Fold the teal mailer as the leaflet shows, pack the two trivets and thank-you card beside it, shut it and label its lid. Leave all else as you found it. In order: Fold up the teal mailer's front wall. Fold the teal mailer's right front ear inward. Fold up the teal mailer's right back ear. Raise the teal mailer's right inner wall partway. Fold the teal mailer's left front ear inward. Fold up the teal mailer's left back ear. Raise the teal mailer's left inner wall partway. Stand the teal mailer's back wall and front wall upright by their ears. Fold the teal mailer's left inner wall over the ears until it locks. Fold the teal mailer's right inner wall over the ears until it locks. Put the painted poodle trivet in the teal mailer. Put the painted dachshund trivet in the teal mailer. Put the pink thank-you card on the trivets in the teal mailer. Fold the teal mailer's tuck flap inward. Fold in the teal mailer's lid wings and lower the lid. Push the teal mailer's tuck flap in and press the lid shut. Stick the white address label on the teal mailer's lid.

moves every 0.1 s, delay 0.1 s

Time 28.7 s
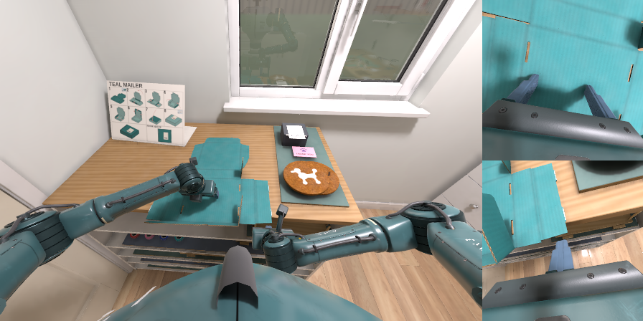C543 R520643319505577564600500492000e590583289 L461642352502593537600501492090e401583287

R500508518e499497503
R498480517500500504500e507488505
R494460509500500508500e513483505
R485452504499500510500e508484507
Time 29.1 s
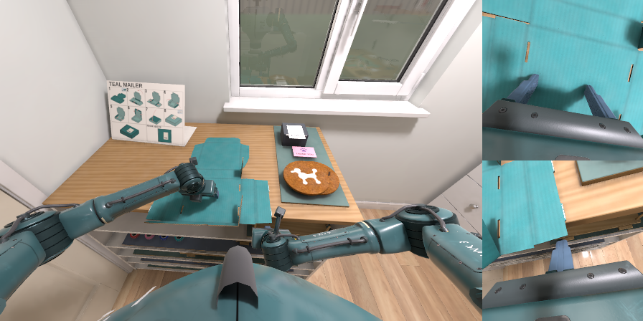C543 R520647324504577564600502492000e590583289 L461642352502593537600501492090e401583287

R474456504499500510500e496488511
R462462507499500510500e483494515 L499514496497500499500
R453470509499499510500e473499516
R449482510499499509500e466504515
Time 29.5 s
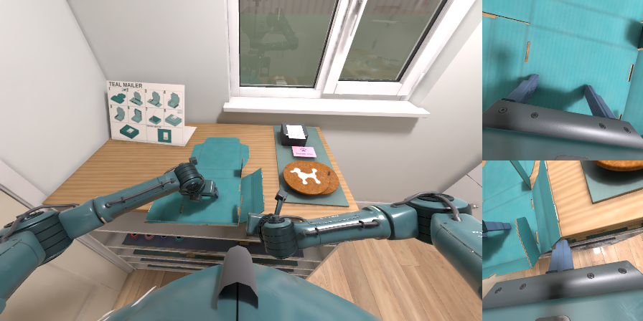C543 R511629325493577563598516492000e589577294 L461642352502593537600501493090e401583287

R450492510499499508500e464506512
R456500507499499506500e466508508
R465502504e471507505
R476490493499500501500e478502505
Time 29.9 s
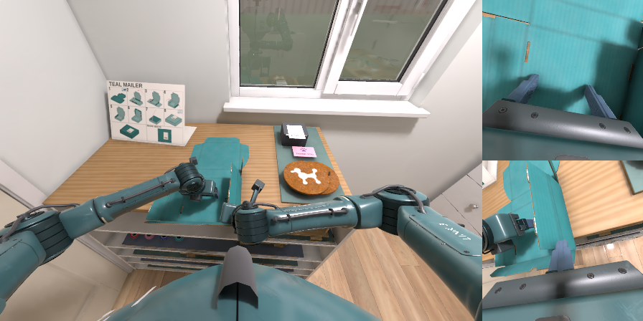C543 R492624327484577561596526493000e576580299 L461642352502593537600501493090e401583287

R486475483497499500540e484496507 L498511495497500499460
R495464489493498497540e490486511 L491497492497499499460
R500464505491498494540e492479514 L481481488498499499460
R495479522491499492540 L470471488501501499460
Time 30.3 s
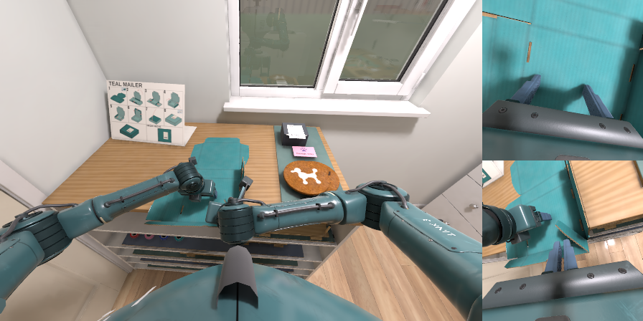C543 R486616323484580557597525493011e569578301 L460641350501594535600501493077e400582286

R488500532492499492540 L462474483501503499460
R485513536492499492540 L459480481501504499460
R487518537492499492540 L459481480502505500460
R488521535493499493533 L464483475502506500460e464473467
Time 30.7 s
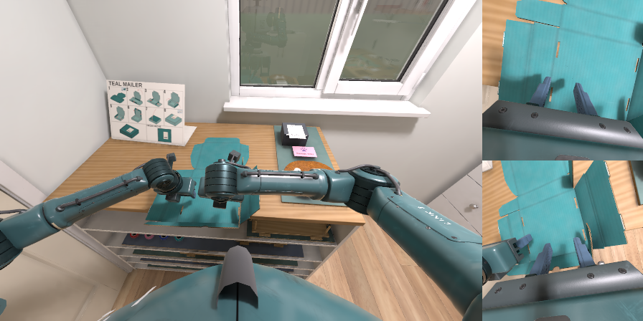C543 R482612334492588546599513492047e561572306 L446631343504593536599500490041e385575277

R490525534494499494500 L470486469502506500500
R491528533494499494500 L476489462503507500500
R492531531495500495500 L483492459503507500500
R495539519497500497500e478506494 L491495473
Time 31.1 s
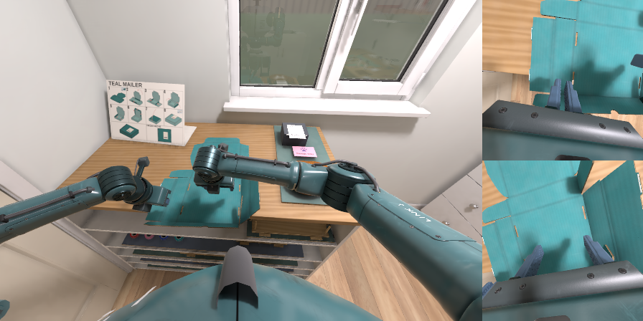C543 R478622348500593536600503492080e549571306 L432624331507592539598500481005e371564262

R499546507e487513492 L497499490500502499500
R501542501e493515491
R501530500 L500501501
R500516499
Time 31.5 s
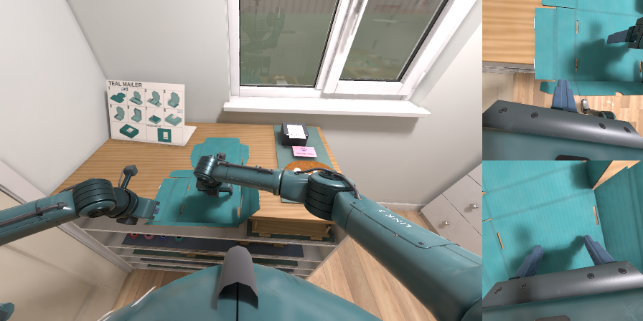C543 R476639353503594533600500492080e542575303 L430623323510591540597500477000e367559255

hold
hold
hold
hold
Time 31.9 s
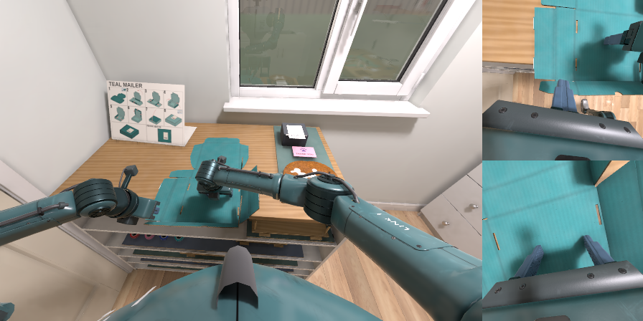C543 R476641354501594535600502492079e542576303 L430623324510591540597500477000e367560256

hold
hold
L499501502
hold
L499501502
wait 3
L497502484500501500500
L494503468501503500500
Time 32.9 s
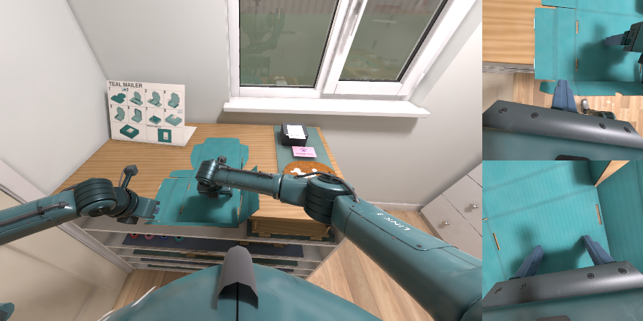C543 R476640354501594535600502492079e542576303 L430623324510591540597500477000e367560256

L491509465501504500500
L491517474501504500500
L492528488500504500500
L492536501501504500500
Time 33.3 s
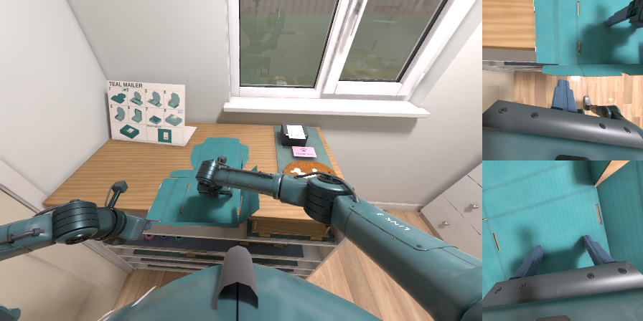C543 R476640354501594535600502492079e542576303 L427626312511590541596500472000e364553247

L493533517507502498500
L496523526512501496500
L500504532510500496500
L505488535504500498500
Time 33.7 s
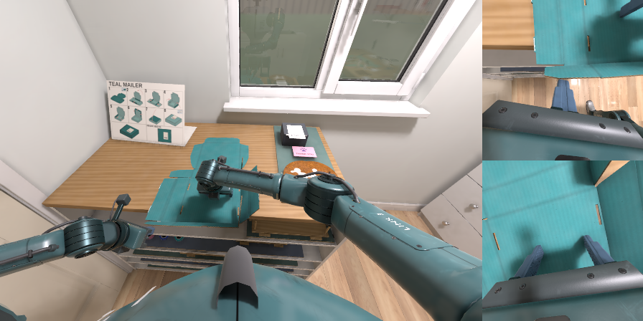C543 R476640354501594535600502492079e542576303 L424639316516586549595501469000e365558247

L514482535500500499500
L524485530499500498500
L533491522498500494500e511515524
L537497513497500492500
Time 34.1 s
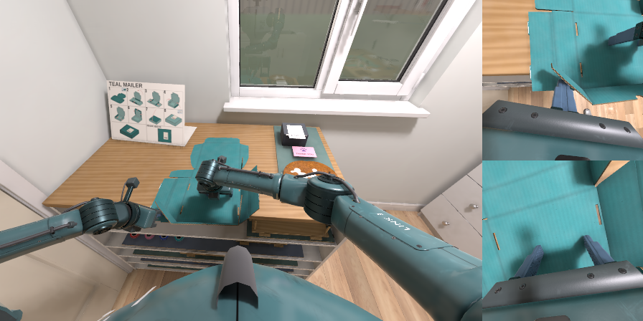C543 R476640354501594535600502492079e542576303 L430633330518584551595499469000e368563254

L538504504497500491500
L536510495497500491500
L530516487497500491500
L523518483497500491500
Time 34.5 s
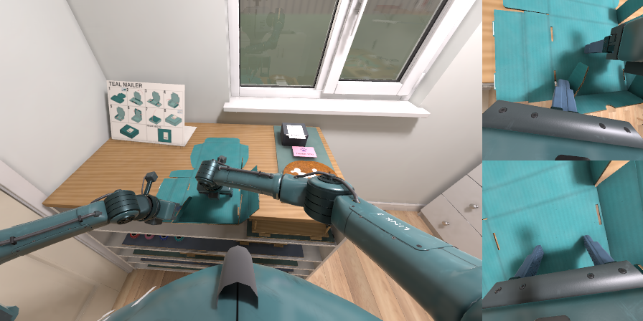C543 R476640354501594535600502492079e542576303 L446634332528583548594486469000e373570261

L514514486498500494500
L503506494
L489494510501500503500
L475486523503500509500
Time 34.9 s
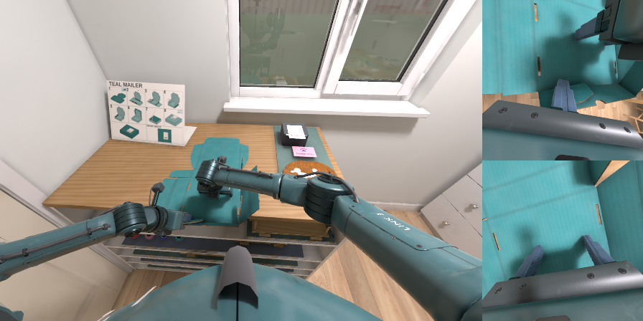C543 R476640354501594535600502492079e542576303 L452639326535582546593477470000e374574260

L461486524504500512500
L455493517502500512500
L457501522498497510500
L464506534493494508500
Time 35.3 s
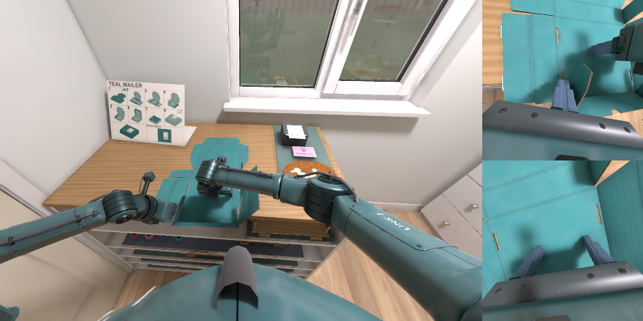C543 R476640354501594535600502492079e542576303 L438634334523584549595492469000e371568260

L471507543492493506500e513503528
L474506546494493505500e516504530
L476506547497492503500e518505529
L479506548498492501500
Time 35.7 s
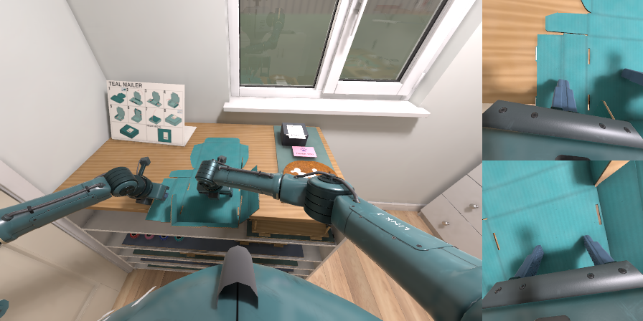C543 R476640354501594535600502492079e542576303 L425636350510590543598499478000e376568269

L481505549499493500500
L481505549500493500500
L481505549501493500500
L482506546501494500500
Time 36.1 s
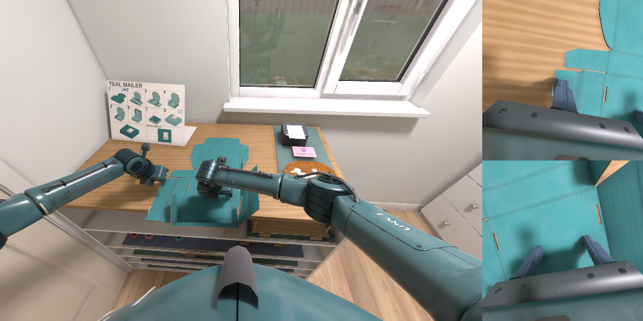C543 R476641354501594535600502492079e542576303 L417638370505591542599500488000e385571281

L489512530500496501500
L495516512500498501500
L499513502
hold
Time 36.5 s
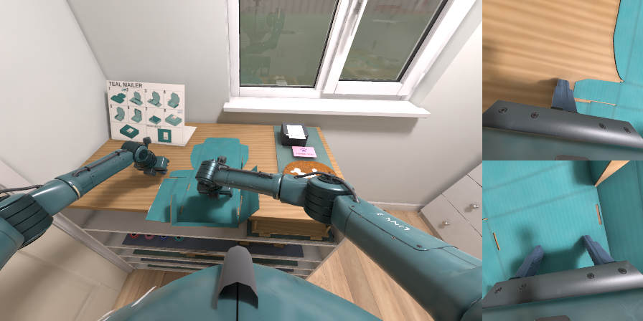C543 R476641354501594535600502492079e542576303 L412642383502591542600500494000e395573289

hold
hold
hold
L504504503
L509503505500499500500
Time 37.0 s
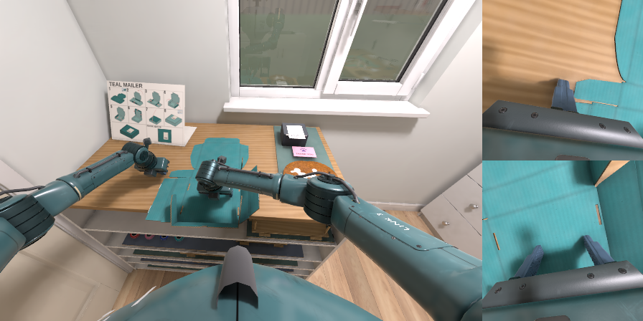C543 R476641354501594535600502492079e542576303 L412642383502590543600500494000e395573289

L513502505
L514500503
L511490501
L507478501500500499500
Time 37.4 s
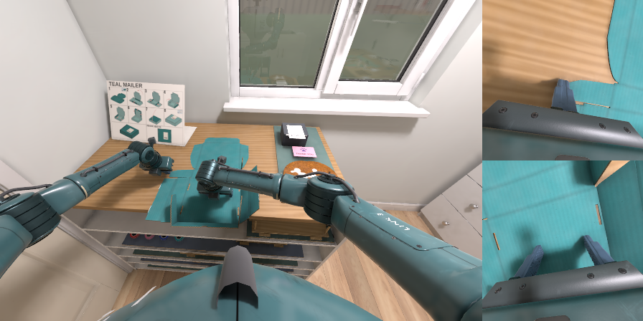C543 R476641354501594535600502492079e542576303 L416642384501590543600501495000e397573290

L512468500500500496500
L519465500500500493500e491487500
L527467500499501489500e494489501
L535473500499501486500e498494502
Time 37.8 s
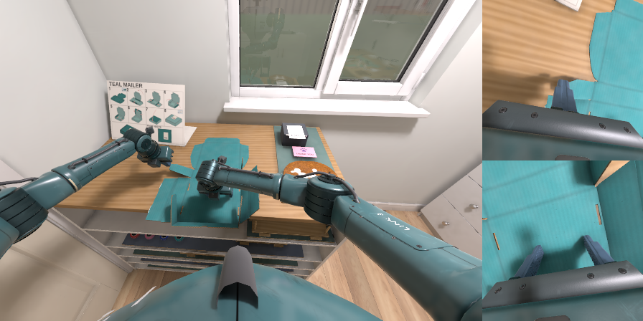C543 R476641354501594535600502492079e542576303 L421628384506590543600495496000e394570290

L542486500499501483500
L548499500499500481500
L550515500499500480500
L546520501499500481500
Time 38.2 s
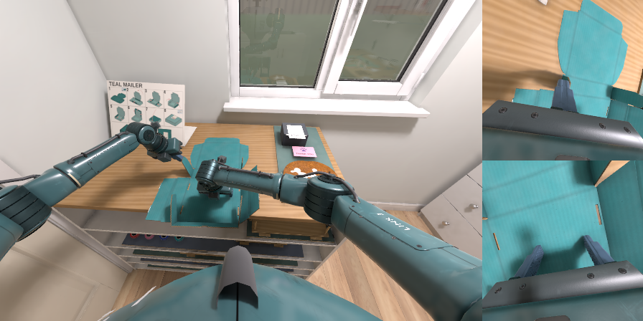C543 R476640354501594535600502492079e542576303 L439623383528587541596471496000e395569291

L542525499499500488500
L539528499
L531530499
L523530499
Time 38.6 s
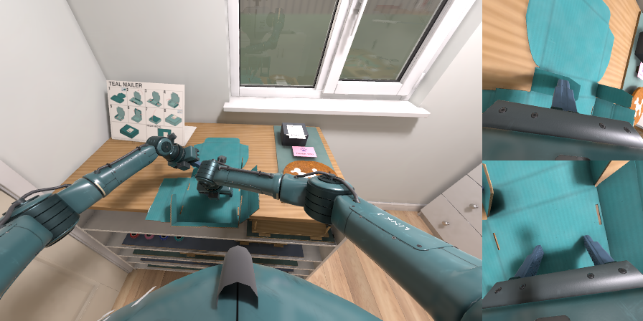C543 R476640354501594535600502492079e542576303 L456633382540582541591458496000e403577292

L512522500
L503508501
L495485501e490491500
L486464502
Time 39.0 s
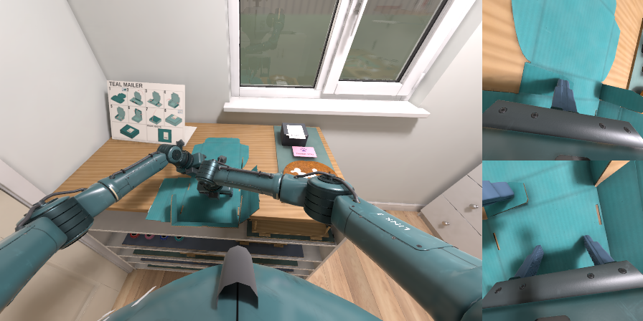C543 R476640354501594535600502492079e542576303 L460639382540582541591458496000e408580293

L469459503501500505500
L456471500501500511500
L452485492501500514500
L455495482502500513500
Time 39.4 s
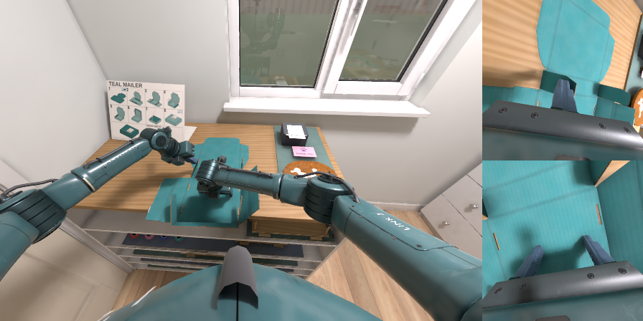C543 R476640354501594535600502492079e542576303 L447624382531585542595468496000e399573292

L458503471503500512500
L461506465504499511500
L468509461505499509500e466491464
L474511458505499507500
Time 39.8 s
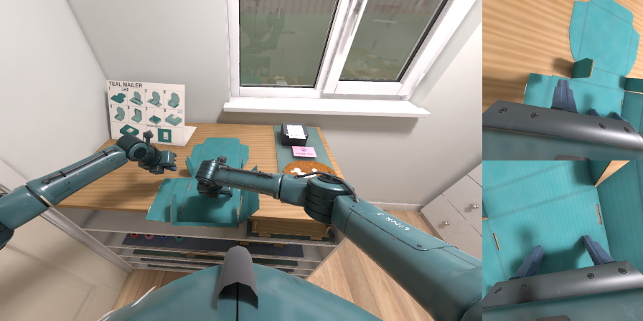C543 R476640354501594535600502492079e542576303 L430625369516587547599485496000e385570281

L478512455506500506500
L480512454506500505500
L481512454506499505500
L481513454506499505500
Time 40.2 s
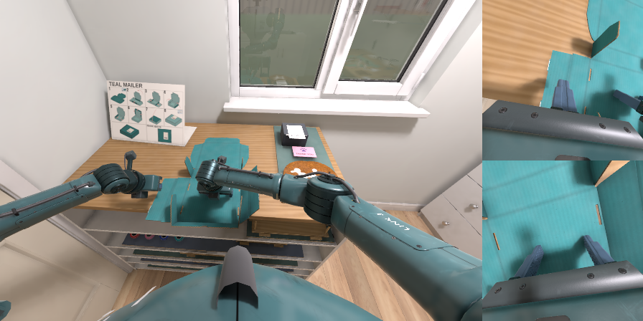C543 R476641354501594535600502492079e542576303 L420629350508583555600493495000e373566265

L483515454506500504500
L485519456506500504500
L490526459504500502500
L495533464503500501500
